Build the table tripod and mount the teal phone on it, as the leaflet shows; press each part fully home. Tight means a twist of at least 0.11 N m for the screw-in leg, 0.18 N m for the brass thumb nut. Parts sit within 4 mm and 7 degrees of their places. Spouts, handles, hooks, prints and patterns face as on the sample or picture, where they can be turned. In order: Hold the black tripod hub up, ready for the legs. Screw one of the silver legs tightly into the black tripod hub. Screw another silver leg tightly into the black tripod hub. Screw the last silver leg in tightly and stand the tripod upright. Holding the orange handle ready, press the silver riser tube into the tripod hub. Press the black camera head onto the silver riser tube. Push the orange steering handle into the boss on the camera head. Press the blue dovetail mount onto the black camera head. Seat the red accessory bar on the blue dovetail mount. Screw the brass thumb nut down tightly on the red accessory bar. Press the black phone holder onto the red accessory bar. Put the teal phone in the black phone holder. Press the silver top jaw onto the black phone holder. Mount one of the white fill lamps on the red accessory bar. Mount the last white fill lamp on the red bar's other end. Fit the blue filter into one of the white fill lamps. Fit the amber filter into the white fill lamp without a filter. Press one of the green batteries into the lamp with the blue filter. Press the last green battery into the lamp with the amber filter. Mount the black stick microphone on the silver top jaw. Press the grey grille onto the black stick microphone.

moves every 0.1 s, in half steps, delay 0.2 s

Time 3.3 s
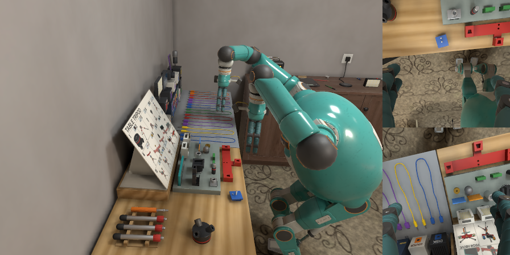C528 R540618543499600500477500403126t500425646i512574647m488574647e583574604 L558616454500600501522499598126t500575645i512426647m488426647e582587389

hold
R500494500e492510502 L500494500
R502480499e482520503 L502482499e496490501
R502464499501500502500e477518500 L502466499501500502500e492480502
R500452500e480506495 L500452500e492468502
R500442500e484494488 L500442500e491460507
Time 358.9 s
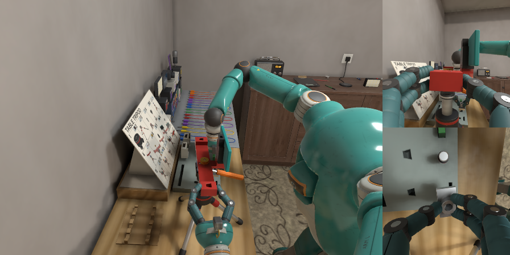C528 R526656465505600501600495493009t500487644i512514646m488514646e559573526 L515616385491466594599503510035t500527645i512474646m488475646e555586286

R520398476499496498500 L499500502501498496500
R521400471500496500500e508452485 L499500502500498494500
R524400466 L499500502
R525404462500496500500
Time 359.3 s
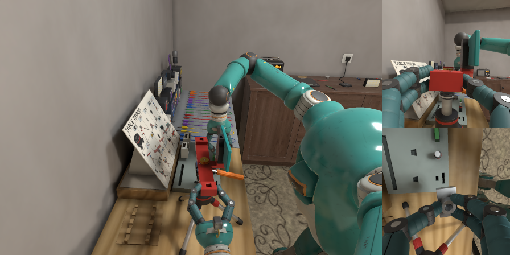C528 R530633461506600501600494495009t500487644i512514646m488514646e563565526 L515616385491466594599501510035t500527645i512474646m488475646e555586286

R523408458
R520408453499496498500
R516408448499496498500e489454455
R513412442500496500500t500530482i500472485m500472485e487452447
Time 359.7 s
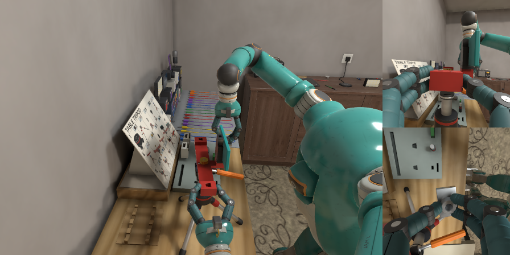C528 R535612453505600501600495498009t500487644i512514646m488514646e563555522 L515616385490467594599500511035t500527645i512474646m488475646e555585286

R507414438e486454442
R500414434500496500500
R491420432
R480424429500496500500
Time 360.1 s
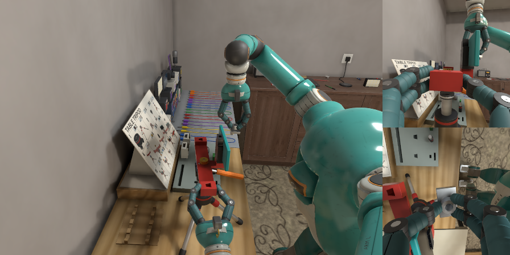C528 R538593441505600501600495501009t500487644i512514646m488514646e560545511 L515616385490467594599500511035t500527645i512474646m488475646e555586286

R467430428
R457438429498498501500
R453460438
R454490455
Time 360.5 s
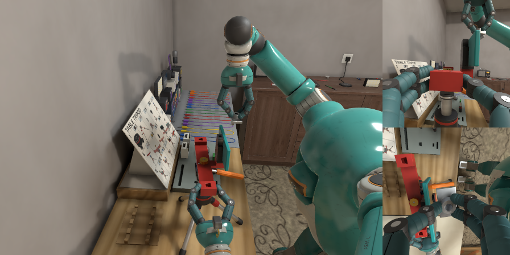C528 R535576426506600501600494503009t500487644i512514646m488514646e556538494 L515616385490467594599500511035t500527645i512474646m488475646e555586286

R465512472
R484524488
R496522499
R499512502
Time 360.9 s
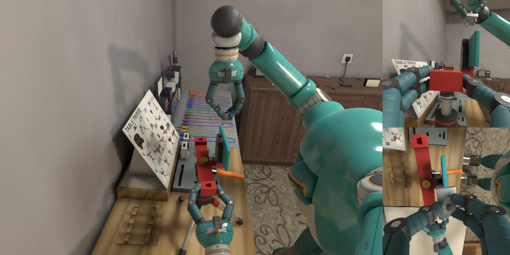C528 R526572415506600501600494504009t500487644i512514646m488514646e552537480 L515616385490467594599500511035t500527645i512474646m488475646e555586286

R501504502
hold
hold
R499510502501502498500
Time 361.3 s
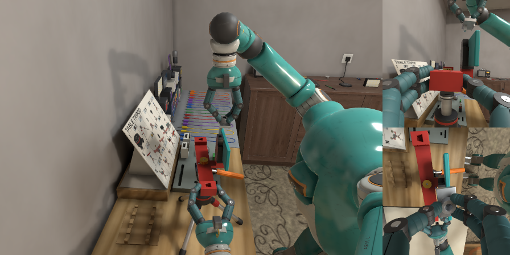C528 R525575415505600501600495504009t500487644i512514646m488514646e551539481 L515616385490467594599500511035t500527645i512474646m488475646e555586286

R497518505501506496500
R497522505500506494500
R499520504e500502506
R501516502499502498500
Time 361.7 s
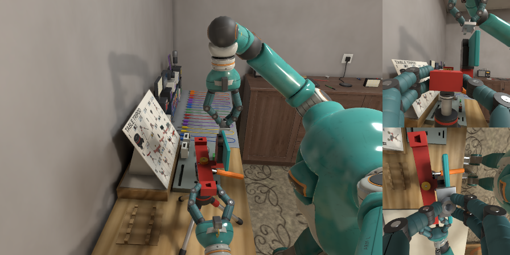C528 R525578416507600501600493501009t500487644i512514646m488514646e550539481 L515616385490467594599500511035t500527645i512474646m488475646e555586286

R500510500
R498512501t500529483
R498512501
hold
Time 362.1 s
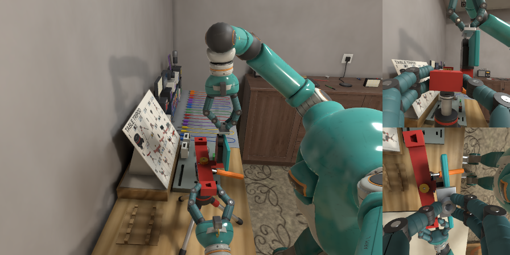C528 R525581416509600501600491500009t500487644i512514646m488514646e550540482 L515616385490467594599500511035t500527645i512474646m488475646e555586286

hold
hold
R500502500
R500506500
R501510502
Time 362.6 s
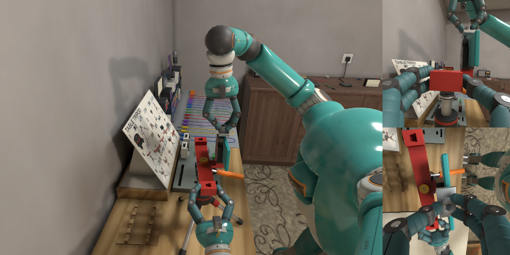C528 R525582416509600501600491500009t500487644i512514646m488514646e550541483 L515616385490467594599500511035t500527645i512474646m488475646e555586286

R501512502
R500512500
R500512500
R500512500
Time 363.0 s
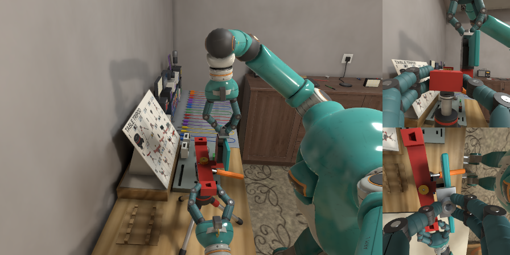C528 R525584416509600501600491500009t500487644i512514646m488514646e549541483 L515616385490467594599500511035t500527645i512474646m488475646e555586286

R500510500
R498514501
R498518501
R496522501
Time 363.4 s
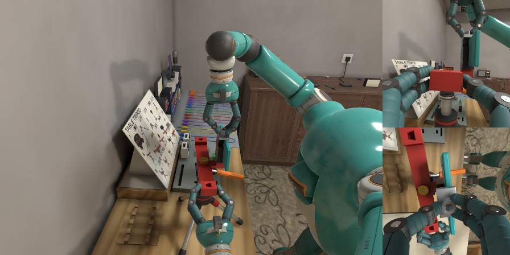C528 R525586416509600500600491500009t500487644i512514646m488513646e549542484 L515616385490467594599500511035t500527645i512474646m488475646e555586286

R496526501
R497528503t500531481i500474487m500473487
R495532504
R494500502 L496502501500500500500
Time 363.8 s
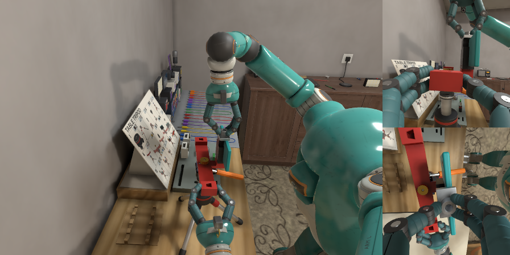C528 R526586416509600500600491500009t500487644i512514646m488514646e549542484 L515616385490467594599500511035t500527645i512474646m488475646e555586286

hold
hold
hold
hold
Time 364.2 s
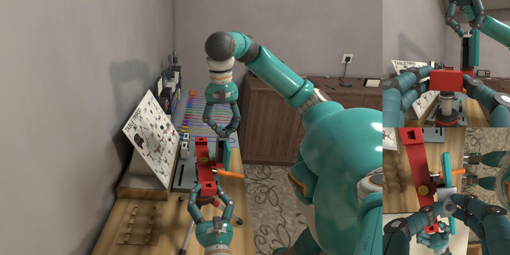C528 R525586416509600500600491500009t500488643i512514646m488514646e549542484 L515616385491466594599501510035t500527645i512474646m488475646e555586286

R498504501
R496504501
hold
R495504504
hold
Rt500519490i500483493m500482492
Rt500503499i500497499m500497499
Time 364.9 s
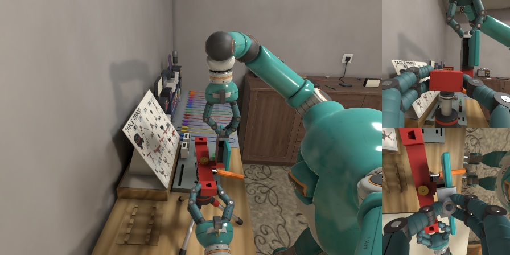C528 R525586416509600500600491500009t500488643i512514646m488514646e549542484 L515616385490467594599501510035t500527645i512474646m488475646e555586286

Rt500499500i500501500m500501500
Rt500498500i500502500m500502500
Rt500497500i500503500m500503500
R498504501t500493500i500506500m500507500
Rt500491501i500507500m500508500
Ri500508500m500509500
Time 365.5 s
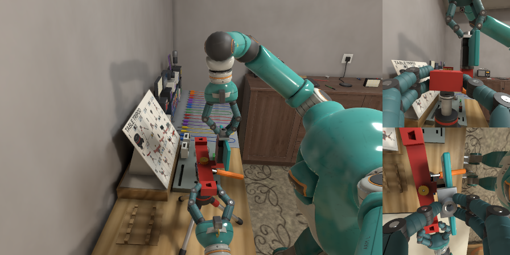C528 R525586416509600500600491500015t500485644i512518646m488517646e549542484 L515616385490467594599501510035t500527645i512474646m488475646e555586286

Ri500505500
Rt500498501i500501500m500504501
Rm500499500
hold
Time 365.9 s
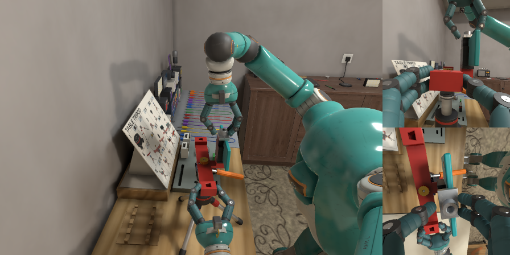C528 R525586416509600501600491500031t500477644i512525646m488525646e549542484 L515616385490467594599501510035t500527645i512474646m488475646e555586286

Rt500499500
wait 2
R498480501
R497460505t500496500i500504500m500503500
R495450526
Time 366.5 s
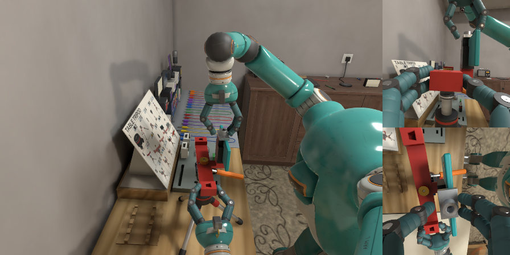C528 R525586416509600501600491500033t500475645i512524646m488525646e549542484 L515616385490467594599501510035t500527645i512474646m488475646e555586286

R488456553502502499500
R479484581
R475516594
R474538599500500500500
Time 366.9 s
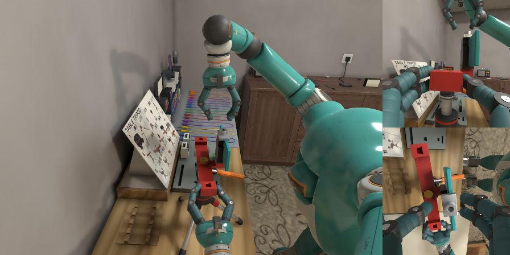C528 R523576424509600501600491499039t500471645i512528646m488527646e551540486 L515616385490467594599501510035t500527645i512474646m488475646e555586286

R475544596501502502500
R477550594e522526571
R476552592500502500500
R476554592
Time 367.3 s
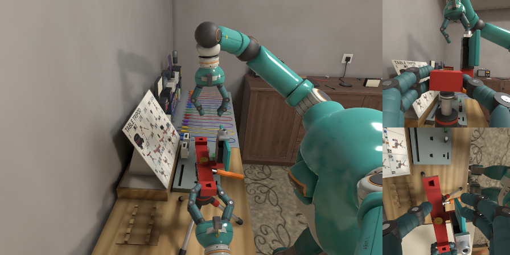C528 R518583442508600501600492498040t500471645i512528646m488528646e554546502 L515616385490467594599501510035t500527645i512474646m488475646e555586286

R476554592500502500500
R478556590501502502500
R478558590
R478558590501502502500
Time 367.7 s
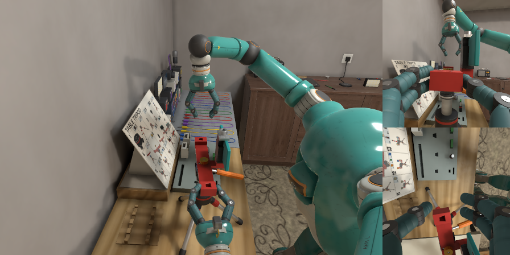C528 R512595464508600500600492497040t500471645i512528646m488528646e559552515 L515616385490467594599501510035t500527645i512474646m488475646e555586286

R478558590
R477560588e524524533
R477560588500502500500
R477560588
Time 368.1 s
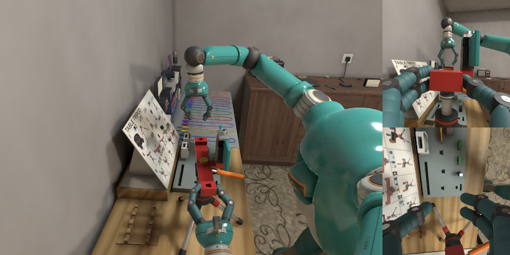C528 R508608483507600500600493496040t500471645i512528646m488528646e564560525 L515616385490467594599501510035t500527645i512474646m488475646e555586286

R477562588501502502500
R478562585
R478562585501502502500
R478562585
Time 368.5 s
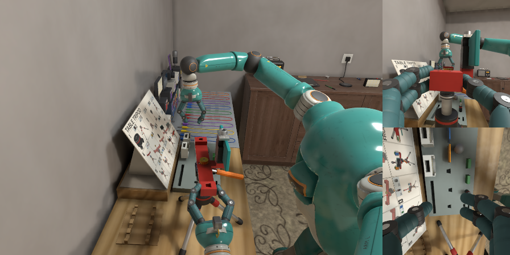C528 R503621502507600500600493494040t500471645i512528646m488528646e568565530 L515616385490467594599501510035t500527645i512474646m488475646e555586286

R478564585501502502500
R480568583
R479568581
R481568574e486524496
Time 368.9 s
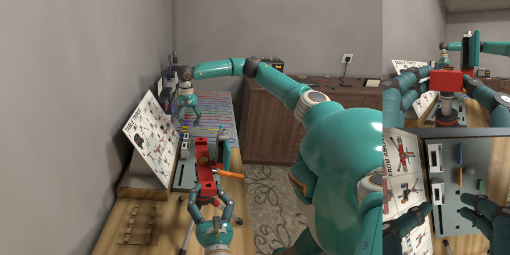C528 R498635520506600499600494493040t500471645i512528646m488528646e569572533 L515616385490467594599501510035t500527645i512474646m488475646e555586286

R484570563e484528494
R492564538
R500560515
R502548501
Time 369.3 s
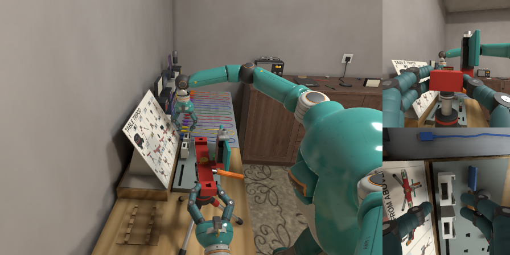C528 R495650535506600499600494493040t500471645i512528646m488528646e566578533 L515616385490467594599501510035t500527645i512474646m488475646e555586286

R502540499
R502534499
R502530499
R502518499
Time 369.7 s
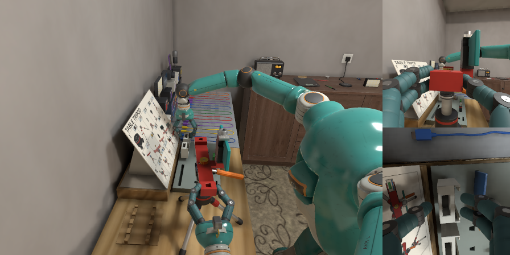C528 R495659535506600500600494493040t500471645i512528646m488528646e564583533 L515616385490467594599501510035t500527645i512474646m488475646e555586286

hold
hold
R500498500501502502500
R500498500499502502500
hold
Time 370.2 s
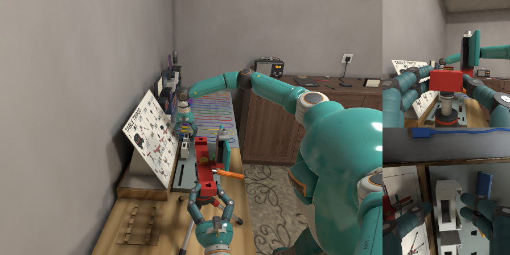C528 R495663535506600500600494493040t500471645i512528646m488528646e564585533 L515616385490467594599501510035t500527645i512474646m488475646e555586286

hold
hold
Rt500504500i500495500m500496500
hold
Rt500504500m500496500
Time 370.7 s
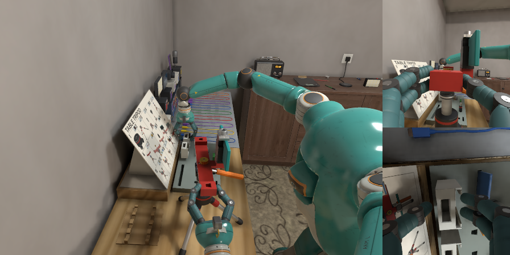C528 R495662535505600499600495492040t500471645i512528646m488528646e565584533 L515616385490467594599501510035t500527645i512474646m488475646e555586286

Rt500504500i500496500m500496500
Rt500504500i500496500m500496500
Rt500504500i500496500m500496500
Rt500504500i500496500m500496500
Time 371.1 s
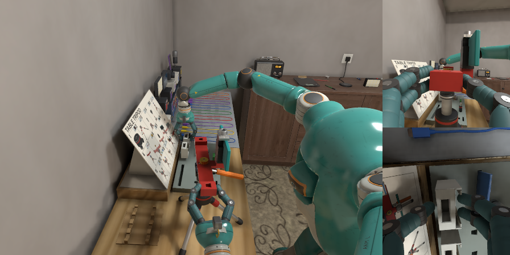C528 R495662535505600499600495492031t500475645i512523646m488523646e565584533 L515616385490467594599501510035t500527645i512474646m488475646e555586286

Rt500504500i500496500m500496500
Rt500504500i500496500m500496500
Rt500499500i500501500m500501500
Rt500512495i500491497m500491497
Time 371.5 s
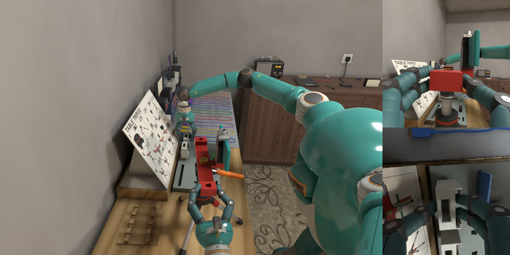C528 R495662535505600499600495492021t500480645i512519647m488519646e565584533 L515616385490467594599501510035t500527645i512474646m488475646e555586286

Rt500525488i500480492m500481492
Rt500534480i500473487m500473487
Rt500532482m500474488
R500490500t500532482i500473488m500473488
R500470500i500473487
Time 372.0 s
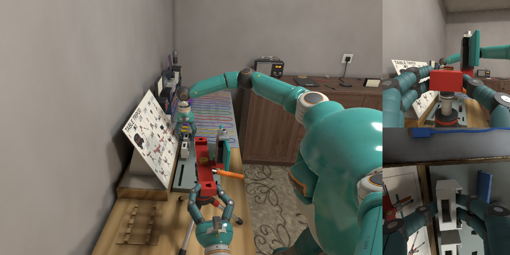C528 R495662535505600499600495492018t500483644i512517646m488518646e565584533 L515616385490467594599501510035t500527645i512474646m488475646e555586286

R499444496
R500422485
R504412470
R508410454500498500500
